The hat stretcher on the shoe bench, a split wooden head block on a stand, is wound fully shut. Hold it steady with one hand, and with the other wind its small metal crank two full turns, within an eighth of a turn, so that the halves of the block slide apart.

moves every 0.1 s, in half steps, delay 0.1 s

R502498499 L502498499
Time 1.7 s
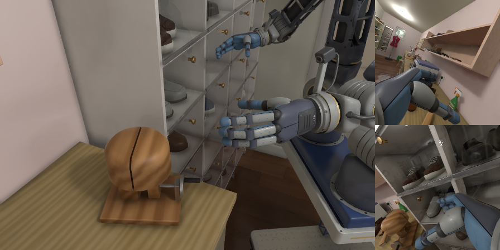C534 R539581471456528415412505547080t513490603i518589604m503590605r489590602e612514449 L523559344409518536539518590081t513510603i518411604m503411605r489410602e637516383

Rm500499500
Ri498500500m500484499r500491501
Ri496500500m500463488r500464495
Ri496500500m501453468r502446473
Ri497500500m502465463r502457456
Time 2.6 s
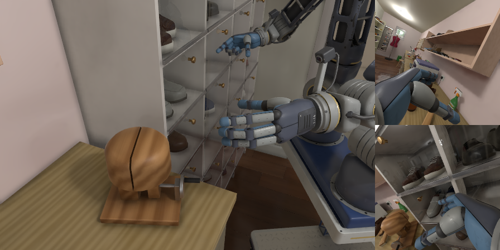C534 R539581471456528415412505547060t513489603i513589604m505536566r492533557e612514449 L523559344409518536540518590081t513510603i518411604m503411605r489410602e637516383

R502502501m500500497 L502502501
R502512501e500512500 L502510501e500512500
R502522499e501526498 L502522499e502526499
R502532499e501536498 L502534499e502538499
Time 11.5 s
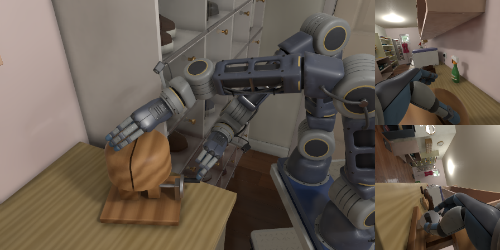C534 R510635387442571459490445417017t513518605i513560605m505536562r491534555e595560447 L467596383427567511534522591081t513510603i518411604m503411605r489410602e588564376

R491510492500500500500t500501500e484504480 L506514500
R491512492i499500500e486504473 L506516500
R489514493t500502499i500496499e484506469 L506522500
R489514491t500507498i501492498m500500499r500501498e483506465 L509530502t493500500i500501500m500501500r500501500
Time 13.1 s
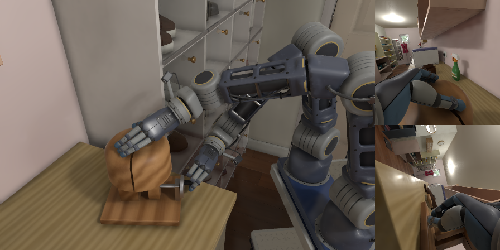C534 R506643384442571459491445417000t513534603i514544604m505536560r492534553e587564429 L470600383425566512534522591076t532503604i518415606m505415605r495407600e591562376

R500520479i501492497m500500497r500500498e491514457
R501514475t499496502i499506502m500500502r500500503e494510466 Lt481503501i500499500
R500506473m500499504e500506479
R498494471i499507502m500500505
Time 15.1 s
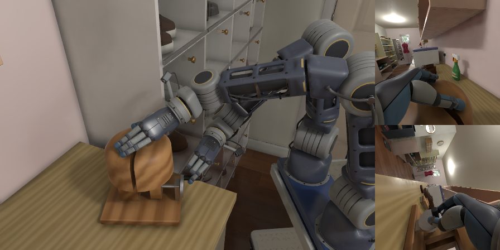C534 R506636384442571459491445417000t513533604i514547605m505537560r491534553e592562432 L470600383425566512534522591075t532503604i518415606m505415605r495406600e591563376

R502534506i502490497m500500497r500500498
R502536499r500500498
R502534491t500506498m500500497r500500498
R500532485t500504499i500493497r500500498
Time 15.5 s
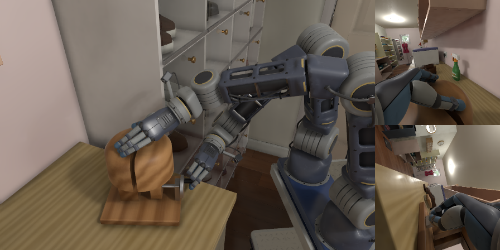C534 R506643384442571460490445417000t513536603i515544605m505537557r492534551e588564427 L470600383425566512534522591075t532503604i518415606m505415605r495406600e591563376

R500524479t500495502i499505501m500500504r500500505
R501516475i498506501r500500505
R501508483t500496501i499506501m500500506
R500502494i499502500m500500505
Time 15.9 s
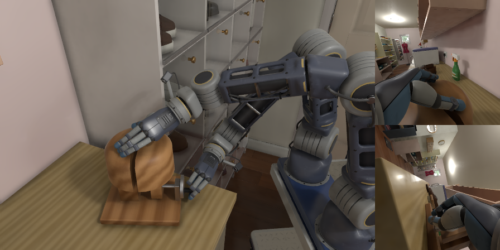C534 R505646380442571460490445417000t513531604i513550606m505537560r492534555e586566423 L470600383425566512534522591075t532503604i518415606m505415605r495406600e591563376

Rm500501506
R500500500i500499500m499501506 L500498500500500500500
hold
Ri500497500 L502504499
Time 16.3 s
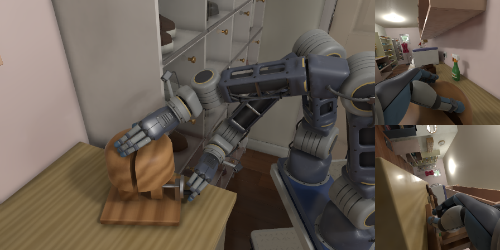C534 R505646380442571459491445417001t513531604i513552606m505537564r492534555e586566423 L470599383425565512534522591077t526505605i518415606m503415605r491410601e592563376

Rm500500502
Ri501495499
R500500500i501494499 L502516499
R498498494m500500501 L500534500496500495500
R497498490i500494498 L496546501496500493500
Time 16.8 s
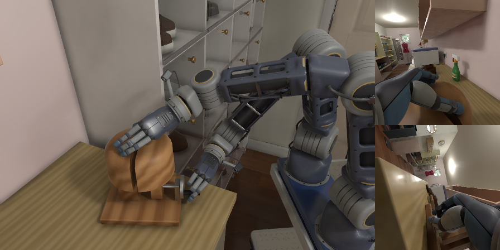C534 R505646380442571459490445417000t513531604i513549606m505536564r492534555e586566423 L470599383425565512534522591077t529504604i518415606m503415605r493410601e592562376

R498502486 L494546502
R499500482i500497499m500501501
R499488477m500501501 L493538498
R499478475i500499500
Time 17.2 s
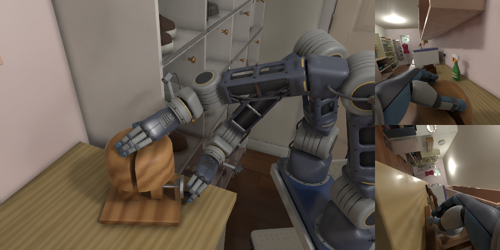C534 R505645376442571460490445417000t513531604i514545605m505536564r492534555e587566423 L470600383425565511534523591077t534504603i518415606m505413605r495407600e591562377

R499470482i500502500m500501500
R500462487t499502500m500500499
R501460496t498504499
R501466504i500502501m500500499
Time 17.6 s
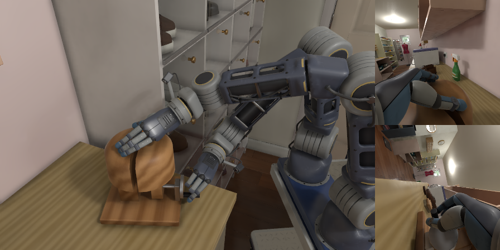C534 R505638373442571459490445417001t514528605i514547605m505537563r492534555e590564426 L470600383425565511534523591077t534504603i518415606m505413605r495407600e591563377

R502472512t498504499
R501478518t498504499
R501482525t498504499
R503488530t498504499
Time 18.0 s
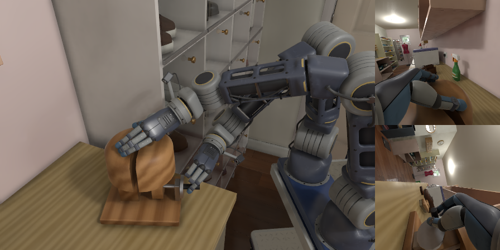C534 R505633377442571460490445417001t513530605i514549606m505537563r492534555e593562430 L470600383425565511534523591077t534504603i518415606m505413605r495407600e591563377

R503496532t498504499
R501504531i500497499
R500514527i500494498
R500522521i500493498
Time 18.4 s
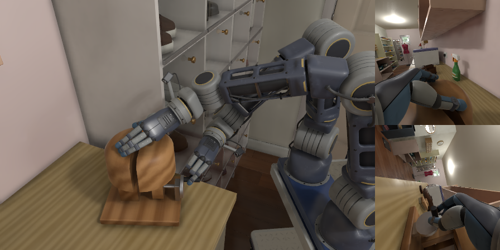C534 R505634383442571459491445417000t512532604i513552606m505537563r492534555e593562433 L470600383425565511534523591077t534504603i518415606m505413605r495407600e591563377

R500530515i500493498
R500532508t499500500i501494498
R501524502t501498500i501494498
R502512499
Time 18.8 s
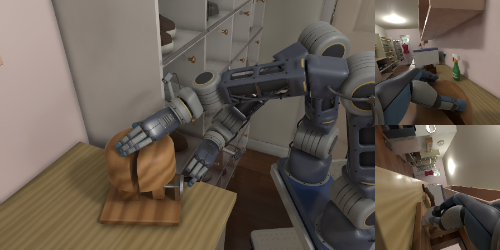C534 R505640385442571460490445417000t511533604i513548605m505537563r492534555e590563429 L470600383425565511534523591077t534504603i518415606m505413605r495407600e591563377

R502504499i500496499
hold
Rt500499501i500497500
hold
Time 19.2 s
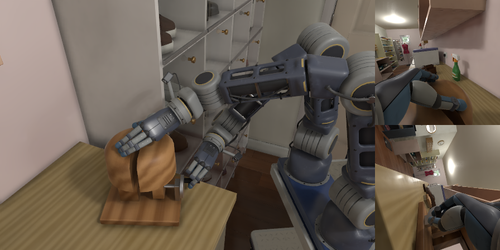C534 R505640385442571460490445417000t512531604i513548605m505537563r492534555e589563429 L470600383425565511534523591077t534504603i518415606m505413605r495407600e591563377

hold
hold
hold
R504500501t501497500i500501499 L493534498t481503501r497506502
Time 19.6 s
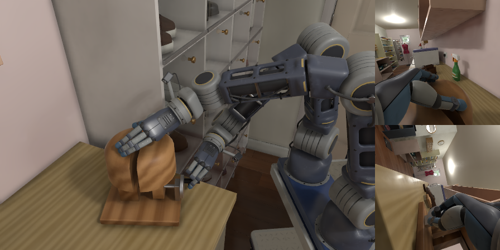C534 R505640385442571460490445417000t512530605i513548606m505537563r492534555e589563429 L470600383425565511534523591077t534504603i518415606m505413605r495407600e591563377

R510500499t500495500i499503499 L491530498t481504500i500498499m498499500r497505502
R518498499t500494500i499506499 L487520498t481506500i500496499m498498501r497503502
R527494498 L485510500500500494500m498497500
R537490497t500494500i499508501 L484494501t478505500m498498500r497504503
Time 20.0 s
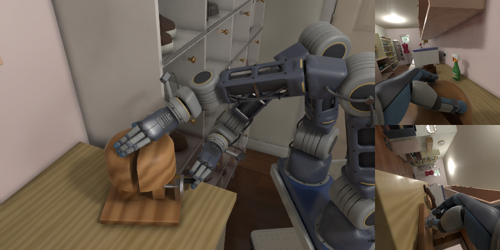C534 R509640385442571460490445417007t512525605i513552605m505537563r492534555e592562432 L469600383426566511534522591081t532508603i518414605m504411605r494407600e590563376

R543488497 L484480503t478504500i500497499m499499500r497504503
R537484499t501493500i500508501e535490525 L494470502r496503502
R529482500e530492518 L506464500t483500498r497501500
R527482498i500504500e527494519 L511458501t492499500r498500499
